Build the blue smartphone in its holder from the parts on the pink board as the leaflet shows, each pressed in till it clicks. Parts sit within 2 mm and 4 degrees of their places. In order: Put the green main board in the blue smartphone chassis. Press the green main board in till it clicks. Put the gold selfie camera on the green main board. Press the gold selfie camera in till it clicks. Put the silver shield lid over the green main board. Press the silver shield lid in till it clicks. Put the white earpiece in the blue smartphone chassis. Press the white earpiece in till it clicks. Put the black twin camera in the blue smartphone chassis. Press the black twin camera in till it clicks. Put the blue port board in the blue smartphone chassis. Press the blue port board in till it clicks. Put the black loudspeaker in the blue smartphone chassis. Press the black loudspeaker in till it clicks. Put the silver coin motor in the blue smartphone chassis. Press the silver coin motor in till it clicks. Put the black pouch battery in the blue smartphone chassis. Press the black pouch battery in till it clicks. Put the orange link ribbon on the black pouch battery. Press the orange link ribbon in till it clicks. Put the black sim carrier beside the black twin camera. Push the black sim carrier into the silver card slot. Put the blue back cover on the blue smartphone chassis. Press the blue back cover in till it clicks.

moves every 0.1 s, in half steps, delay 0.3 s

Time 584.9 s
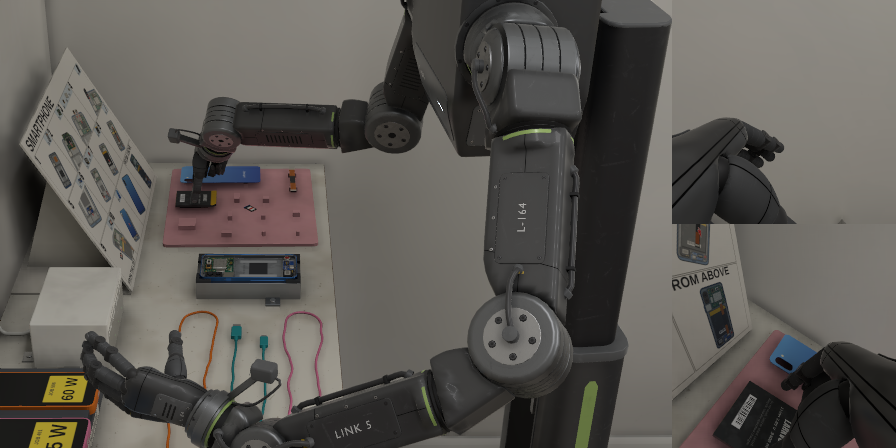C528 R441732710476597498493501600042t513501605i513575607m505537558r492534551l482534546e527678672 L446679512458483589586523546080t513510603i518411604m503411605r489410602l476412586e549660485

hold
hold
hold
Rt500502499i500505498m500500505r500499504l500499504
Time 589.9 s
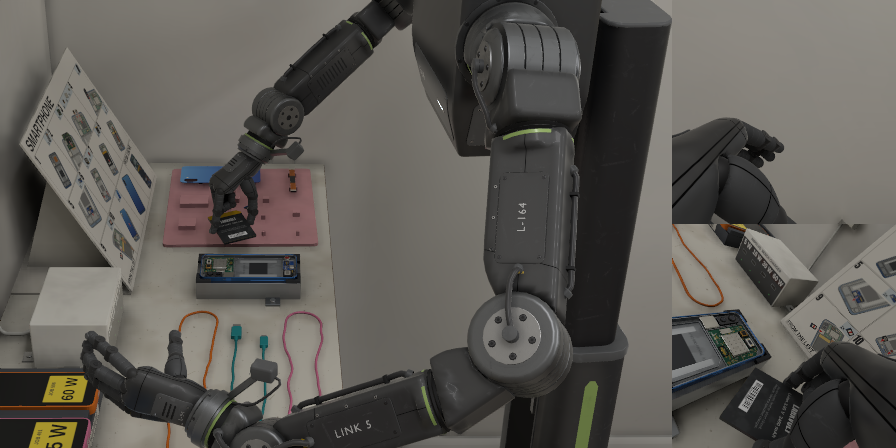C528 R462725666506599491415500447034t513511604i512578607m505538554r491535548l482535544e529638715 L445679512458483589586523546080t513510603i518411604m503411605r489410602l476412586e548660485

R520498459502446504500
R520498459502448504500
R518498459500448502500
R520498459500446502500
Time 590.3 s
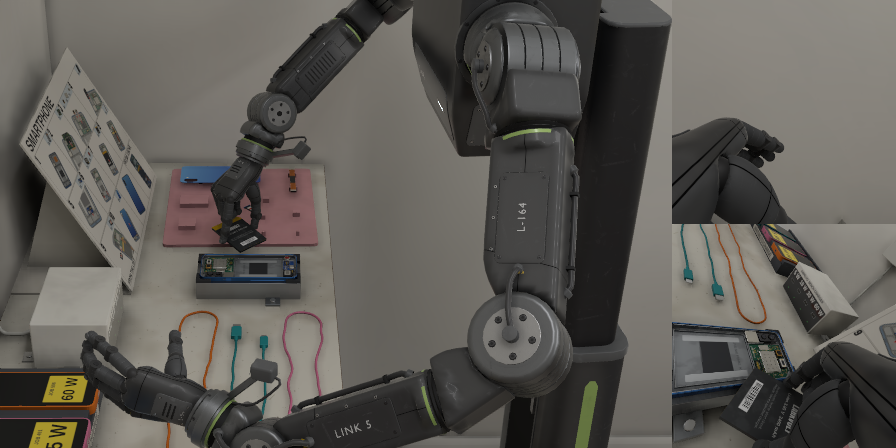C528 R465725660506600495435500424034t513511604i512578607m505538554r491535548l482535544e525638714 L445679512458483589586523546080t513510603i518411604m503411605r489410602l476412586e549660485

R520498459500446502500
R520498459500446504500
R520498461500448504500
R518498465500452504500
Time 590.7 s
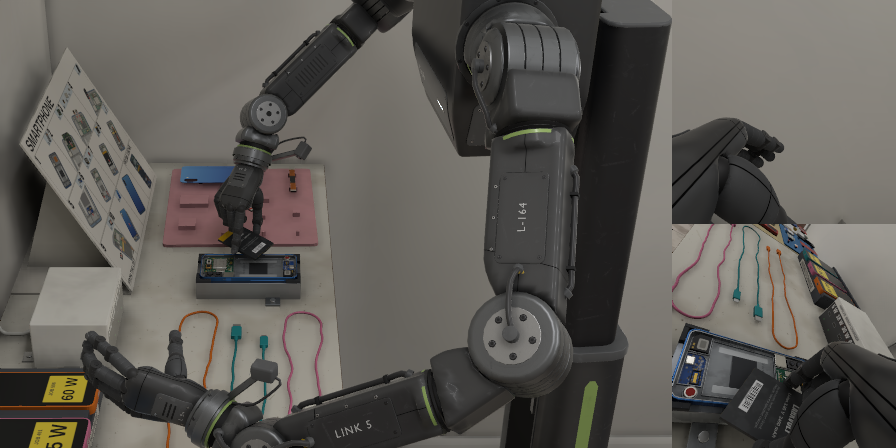C528 R468725652506600498464500407034t513511604i512578607m505538554r491535548l482535544e523641712 L446679512458483589586523546080t513510603i518411604m503411605r489410602l476412586e549660485

R517498469500456502500t499506500i501499501
R513498473500464502500
R511500477500470502500
R509506484500478502500i500495501
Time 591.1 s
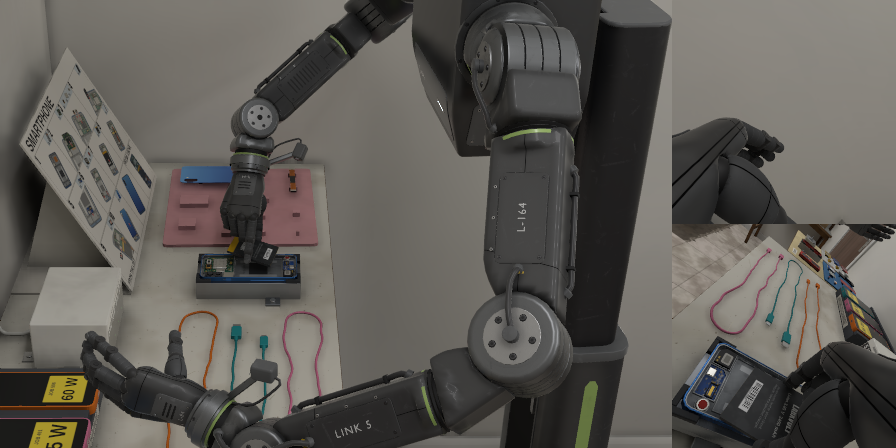C528 R471725647504600499490500400034t513511604i513579607m505538554r491535548l482535544e520645710 L446679512458483589586523546080t513510603i518411604m503411605r489410602l476412586e549660485

R508510490500486500500i500494501
R506510494500492500500
hold
hold
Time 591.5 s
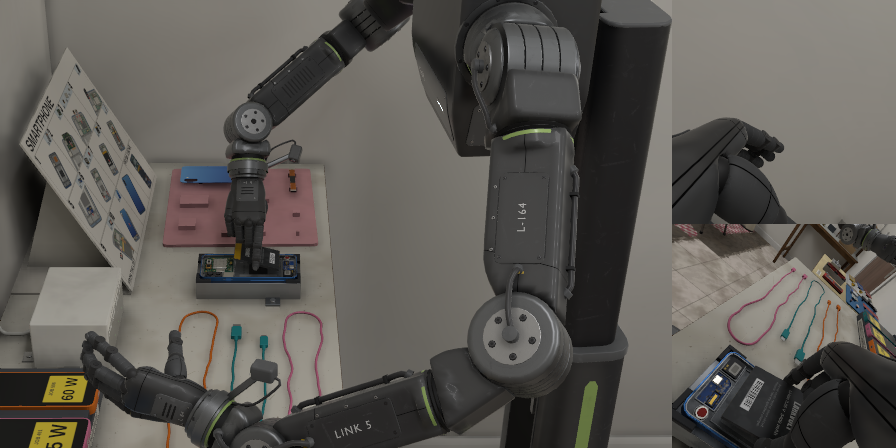C528 R472726644504600500502500400034t512512605i513580607m505538554r491535548l482535544e519647707 L446679512458483589586523546080t513510603i518411604m503411605r489410602l476412586e549660485

Rt501505499
hold
hold
R502500500500500498500t501504500i500498500m500499501r500500501
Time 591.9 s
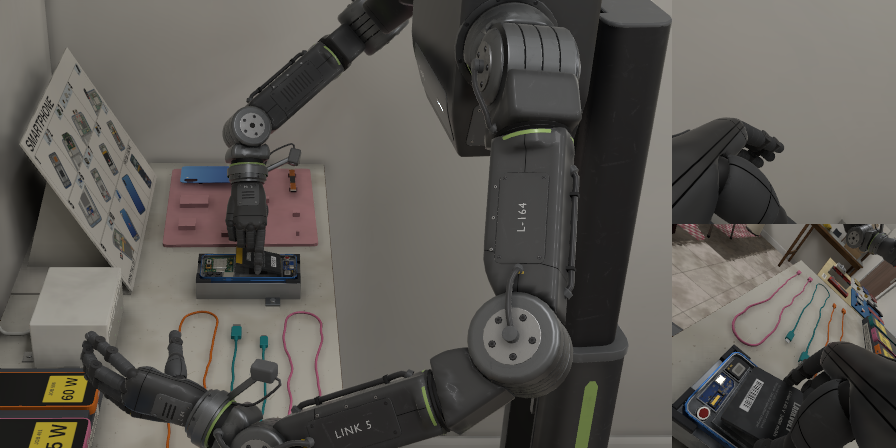C528 R472727644504600500504500400034t512512605i513579607m505538554r491535548l482535544e518648707 L446679512458483589586523546080t513510603i518411604m503411605r489410602l476412586e549660485

R500504502500502494500t500503500i500499500l500500501
R500508502500502492500t500502500i500499500m500499502r500500502
R500512502500502490500m500500502l500499502
R502510502500502492500m500500502r500499502
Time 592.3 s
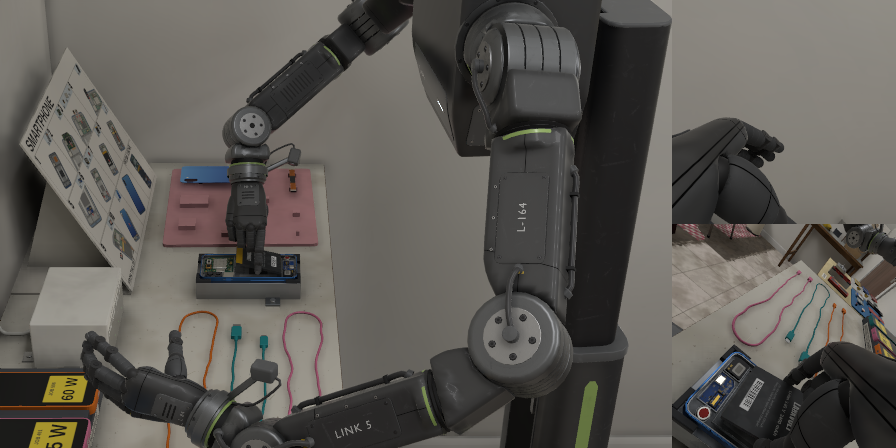C528 R472727644505600500503500400034t513512604i513580606m505537555r491535548l482535544e518649707 L446679512458483589586523546080t513510603i518411604m503411605r489410602l476412586e549660485

hold
R502500502500500498500t500501500m500500501l501500501
Ri500499500m500500501r500500501
Rm500500501
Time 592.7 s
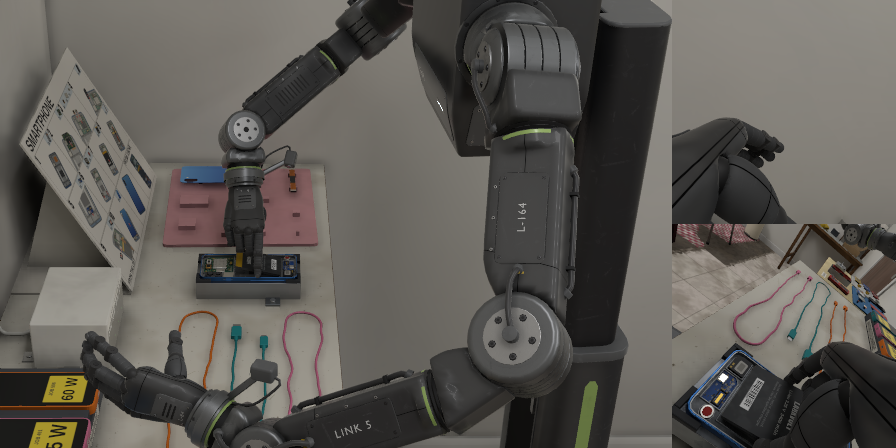C528 R472729644510600500502499400034t513512604i513580606m505537557r491534551l482534546e517650705 L445679512458483589586523546080t513510603i518411604m503411605r489410602l476412586e549660485

Rm500500501l500500501
R500500500
R500502500
R500504500
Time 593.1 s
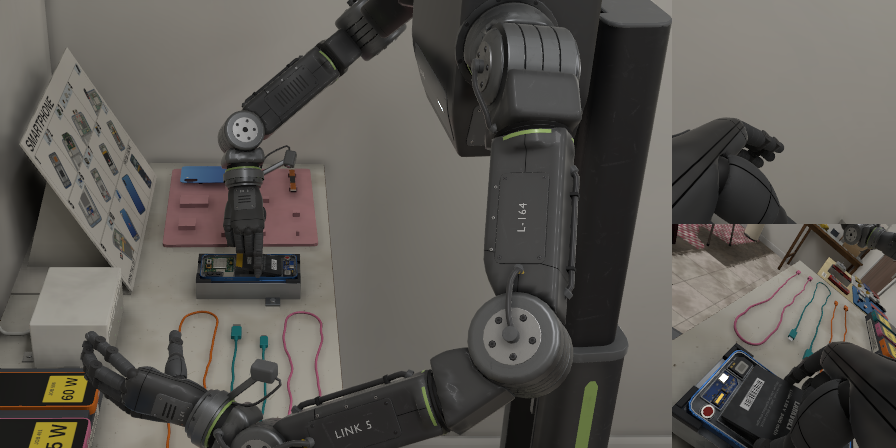C528 R472729644510600500503499400034t513512604i513581606m505537558r491535552l482534547e517650705 L446679512458483589586523546080t513510603i518411604m503411605r489410602l476412586e549660485

R502504500498500500500t500501500i500499500
Rt500499500i500501500
Rt500498500i500501500
Rt500496500i500502500
Rt500495500i500502500
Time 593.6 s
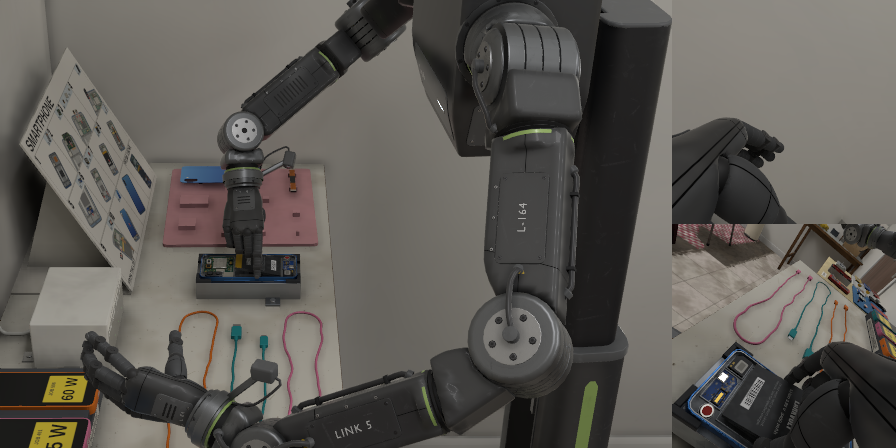C528 R472729644510600499502499400034t513513604i513581606m505537558r491535552l482534547e517651705 L446679512458483589586523546080t513510603i518411604m503411605r489410602l476412586e549660485

Rt499494500i500502499
Rt499493500i500501500
Rt500492500i501500500
Rt500491500i500501500
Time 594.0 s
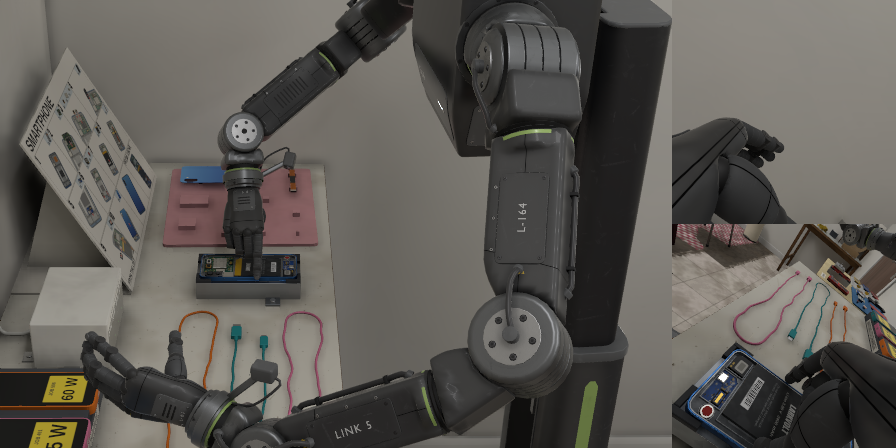C528 R472729644510599499502499400035t513512604i513584606m505537558r491535552l482534547e517651705 L446679512458483589586523546080t513510603i518411604m503411605r489410602l476412586e549660485

Rt500491500i500499500
Rt500490500i500497500
Rt500489500i500496500
hold
Rt500488500i500498500
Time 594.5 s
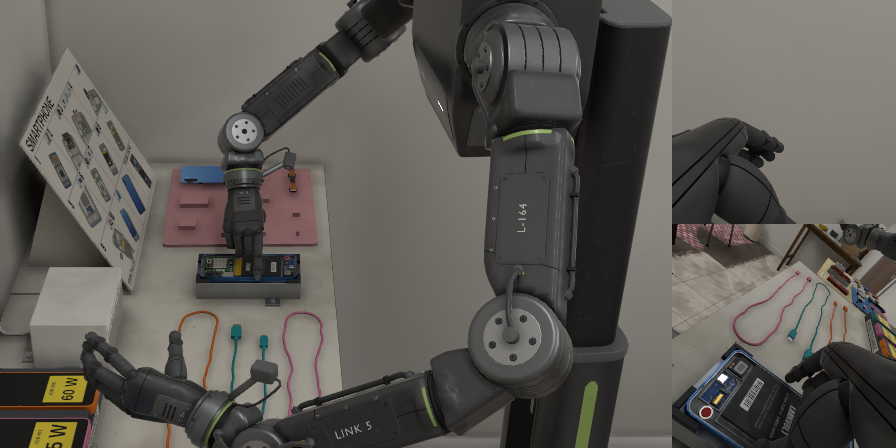C528 R472729643510599499502499400036t513511604i513583606m505537558r491535552l482534547e517651705 L446679512458483589586522546080t513510603i518411604m503411605r489410602l476412586e549660485

hold
Rt499487500
Rt499487499i499499501
Rt499486499
Ri500499500
Rt499485499
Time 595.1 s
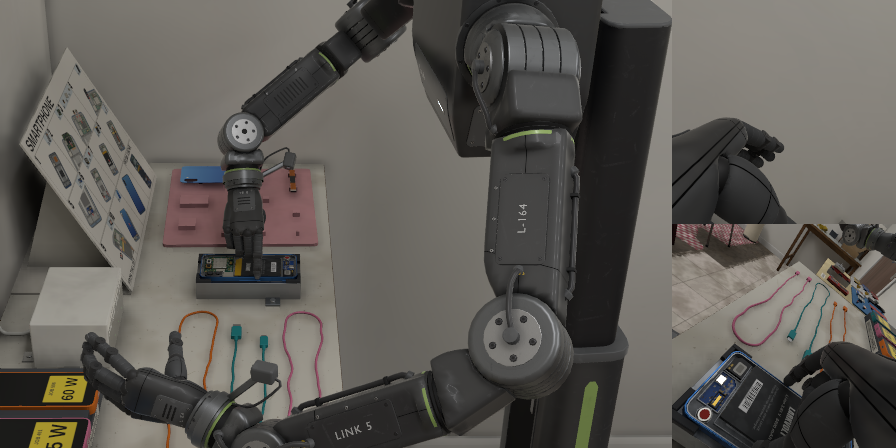C528 R472729643510599499502499400035t513510605i513580606m505537558r491535552l482534547e517651705 L446679511458483589586522546080t513510603i518411604m503411605r489410602l476412586e549660485

Rt499485498
Rt499484498
hold
Rt499484498
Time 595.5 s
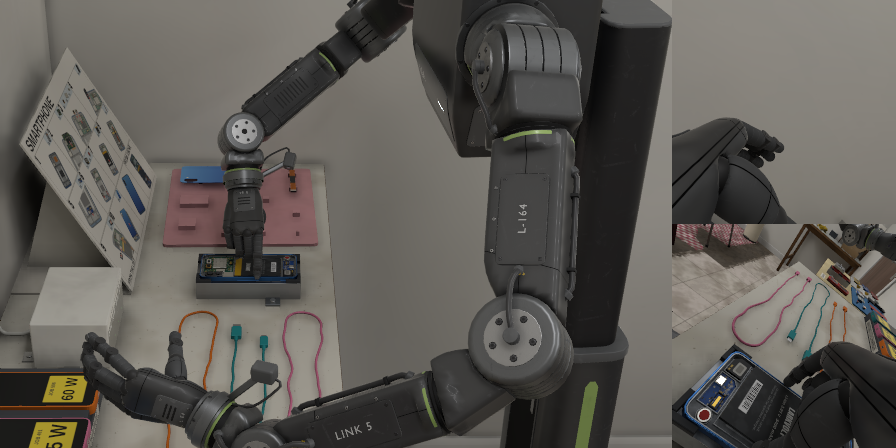C528 R472729643510599499502498400035t513510605i513579606m505537558r491535552l482534547e517651705 L446679511458483589586522546080t513510603i518411604m503411605r489410602l476412586e549660485

Rt499483498
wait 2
Rt499483497
hold
Rt500484497
hold
Rt500487498
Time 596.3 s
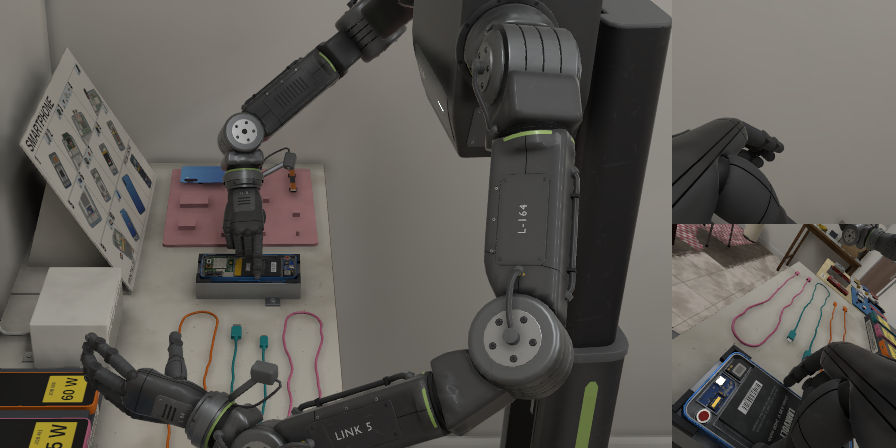C528 R472729643510599499502499400038t513507604i513579606m505537558r491535552l482534547e517651705 L446679511458483589586522546080t513510603i518411604m503411605r489410602l476412586e549660485

Rt500489498
hold
Rt500490499
hold
Rt500503502
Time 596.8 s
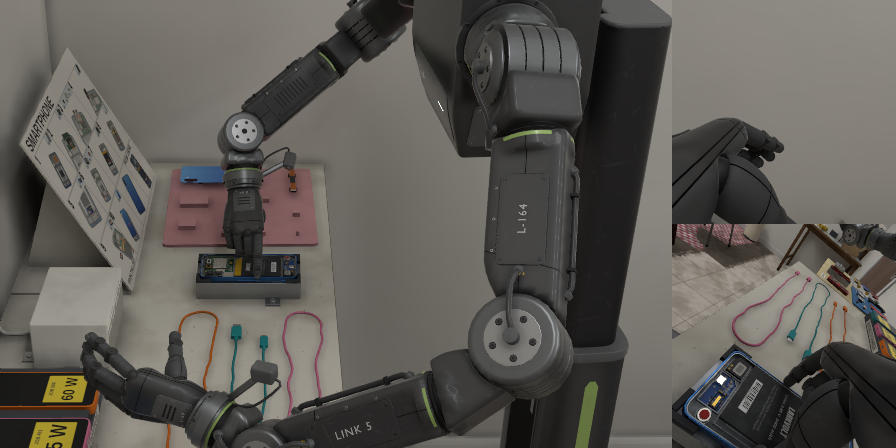C528 R472729643510599499502499400039t513506602i513579606m505537558r491535552l482534547e517651705 L446679511458483589586522546080t513510603i518411604m503411605r489410602l476412586e549660485

R502498500t500509503
R502492500
R500484500i500498501
R498472498502500500500t500503500
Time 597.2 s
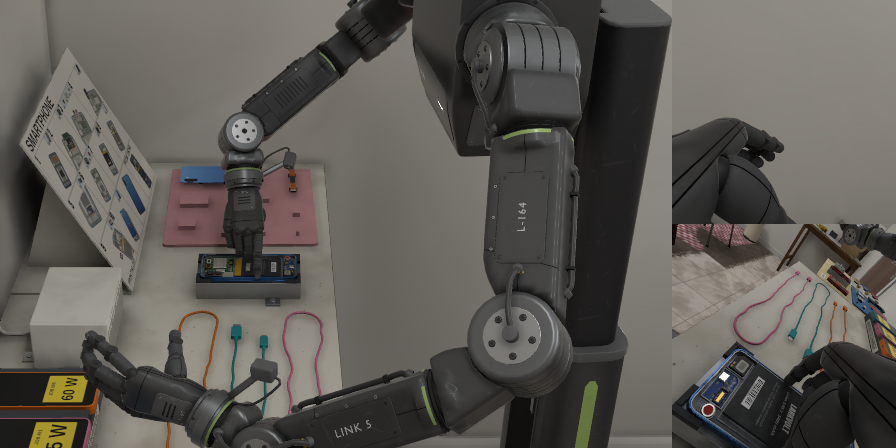C528 R472729644510599499502498400044t513501603i513581605m505537558r491535552l482534547e517651705 L446679512458483589586523546080t513510603i518411604m503411605r489410602l476412586e548660485

R496464494t500498500m500500501r500500501l500500501
R498470494t500493500i500501499m500500503r500500502
R498482496502500500500t500492500r500499502l500500501
Rm500500502r500499502l500500501
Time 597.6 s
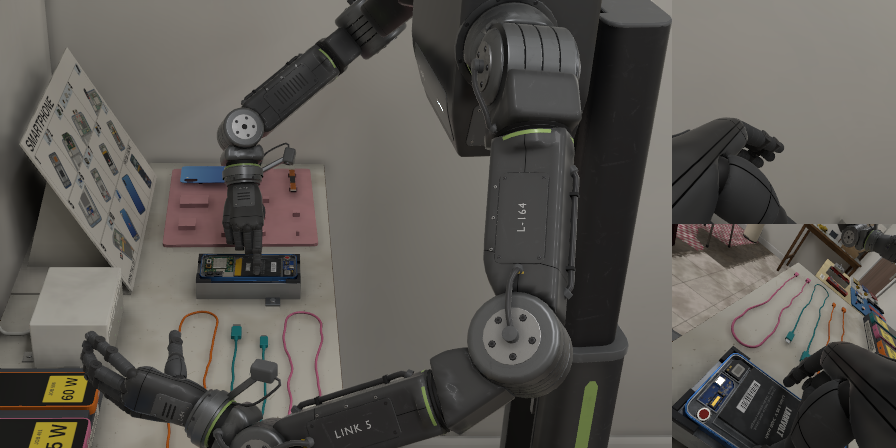C528 R472726644510599499502499400039t513506604i513579606m505537558r491535552l482534547e517649706 L446679512458483589586523546080t513510603i518411604m503411605r489410602l476412586e549660485

Rm500500502r500500502
Rl501500501
Rr500500501
Rt505503501i500504499m500500501
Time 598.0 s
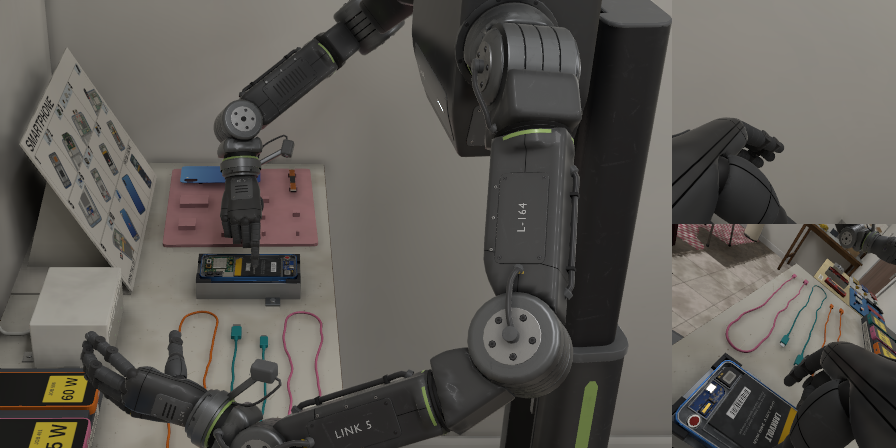C528 R471724643510599500502500400047t513498604i513580605m505537562r491534555l482533549e516648706 L446679512458483589586523546080t513510603i518411604m503411605r489410602l476412586e549660485

Rt529520499i502515495m499501515r500498506l500500501
Rt546543488i505526489m498528540r499508530l500500513
Rt540562472i507530482m498573534r495544544l493519535
Rt510567461i507521485m499587504r494581523l485555530
Rt488548470i505511491m500562482r495577494l484564509
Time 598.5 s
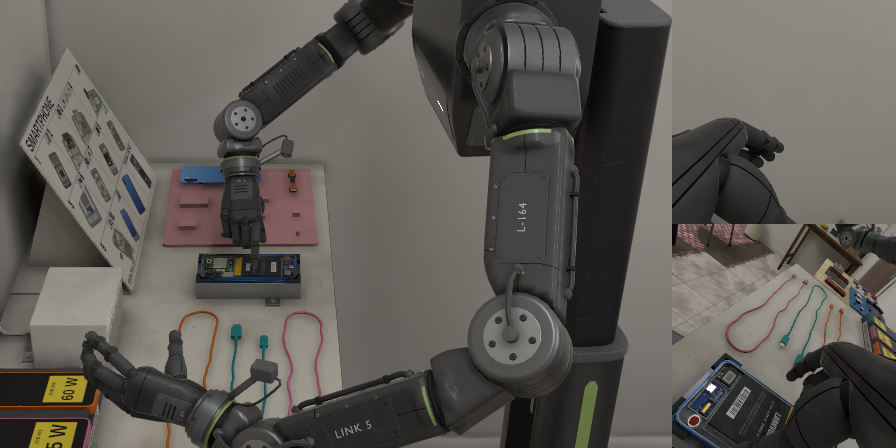C528 R471724643510599500502500400036t553526600i516601598m504550595r491535577l482532558e516648706 L446679512458483589586523546080t513510603i518411604m503411605r489410602l476412586e549660485

Ri503507493m501517490r499537487l491542493
Ri499500500m501501499r500509493l498516491
Rt496495504i494480515m500477513r500492506l500503498
Rt494483510i492452524m499441510r502458513l502485507
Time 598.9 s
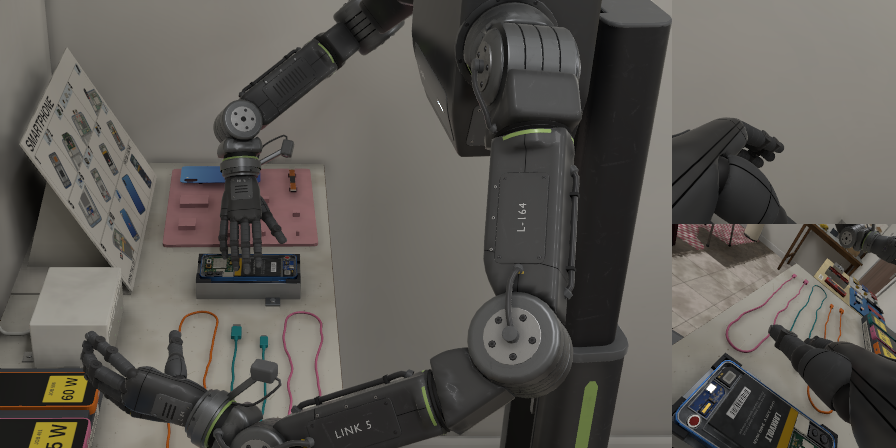C528 R471724643510599500502500400024t551584564i522618584m504623591r486615588l467595579e516648706 L446679512458483589586523546080t513510603i518411604m503411605r489410602l476412586e549660485

Rt486471509i494433517m501421480r505426492l509450504
Rt477464501i498445505m502442462r505433466l513439479
Rt478470495m502476466r502465457l511458464
Rr501492477l507486473
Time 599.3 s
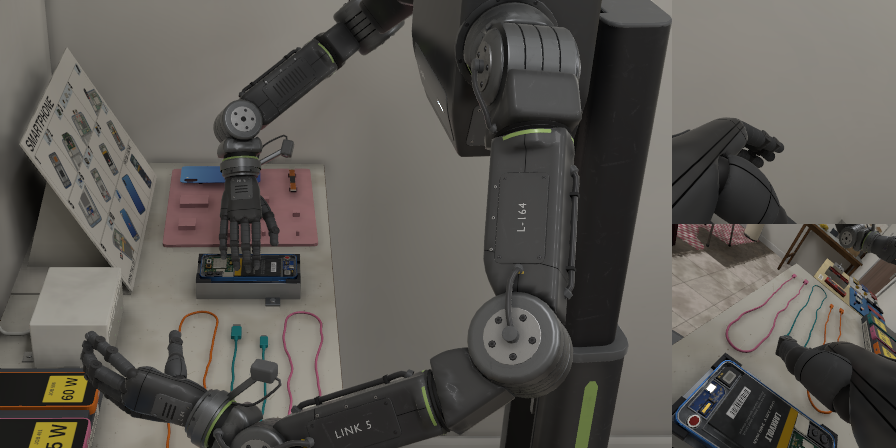C528 R471724643510599500502500400000t542569574i514573608m503561599r490568599l471575587e516648706 L446679512458483589586523546080t513510603i518411604m503411605r489410602l476412586e549660485

Ri500495499m500498494r501499493
Rt497497498i500497499m500499496r500500496l500500496
R510500504t499499499
R521504511t499499499i500499500
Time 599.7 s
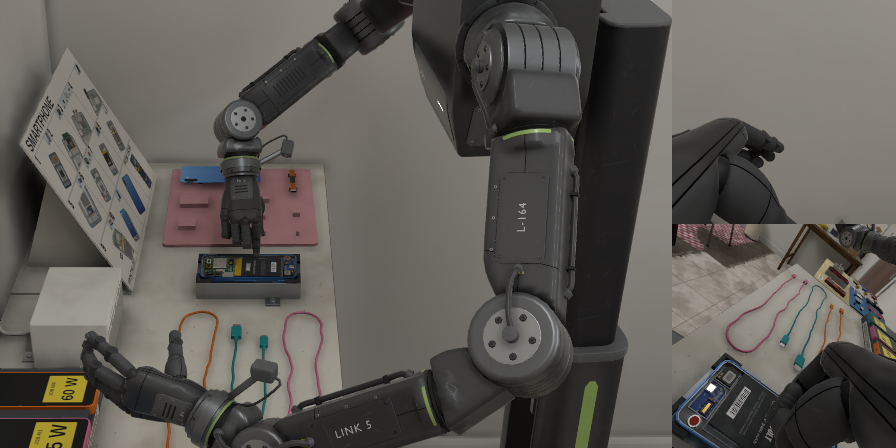C528 R471724643510599500502500400000t520539569i514542605m505537564r492533559l481532553e516648706 L446679512458483589586523546080t513510603i518411604m503411605r489410602l476412586e549660485

R529510515t498499499
R529516517t498499499
R525520513
R514522507
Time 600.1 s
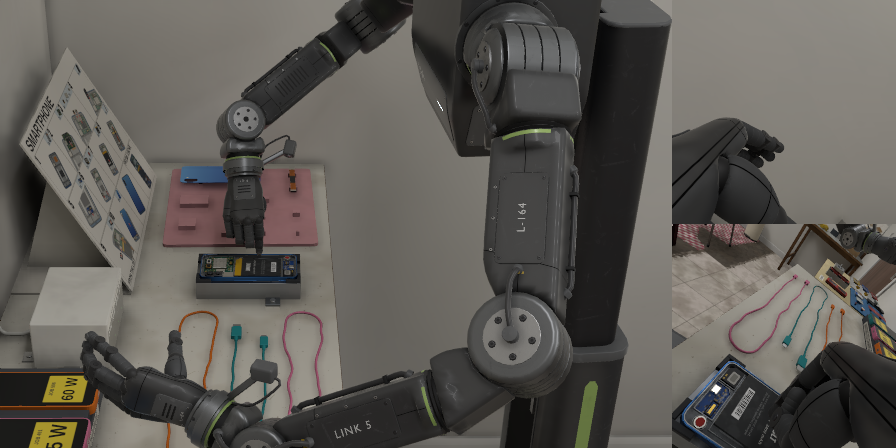C528 R473724644510599500502500400000t519538568i514541605m505536562r491534556l481532550e518647707 L445679512458483589586523546080t513510603i518411604m503411605r489410602l476412586e549660485

R508522504
R504520502
R502512502
R502506506
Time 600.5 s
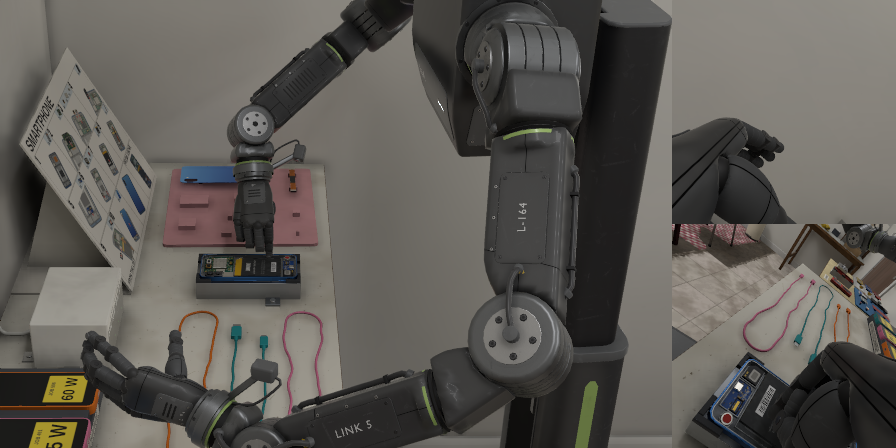C528 R476728646510599500502500400000t518537568i514540605m505536562r491534556l481532550e519648708 L446679512458483589586523546080t513510603i518411604m503411605r489410602l476412586e549660485

R502502510
R505502512
R503502512
R502502508
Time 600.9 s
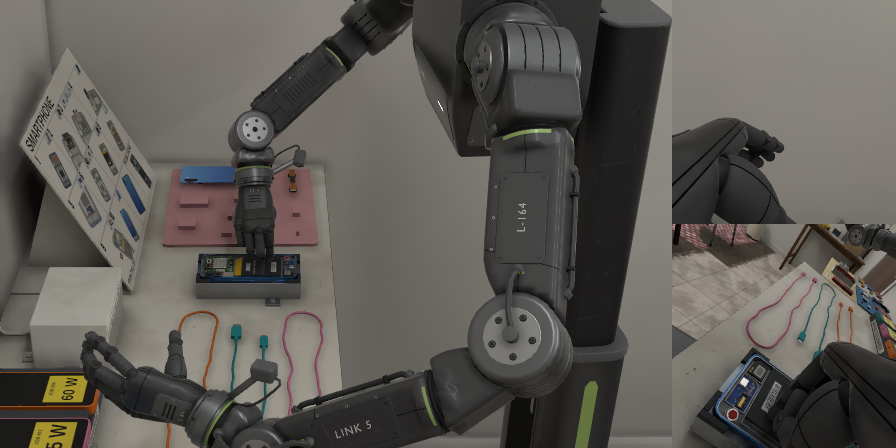C528 R476729646510599500502500400000t518537568i514540605m505536562r491534556l481532550e520648707 L446679512458483589586523546080t513510603i518411604m503411605r489410602l476412586e549659485

R502492506
R502476502
R502470502
R502476500
